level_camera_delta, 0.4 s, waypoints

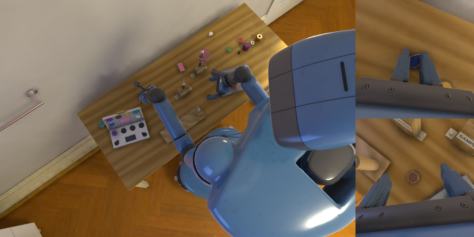R 181 1215 513, -49 87 6, 12 0 99, 94. L -182 1281 515, -42 82 39, 68 0 74, 22. Base. Camera 2089, 1 96 28, 100 -1 0

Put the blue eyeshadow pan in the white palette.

R500500500 L542469444522460477490 B500500500
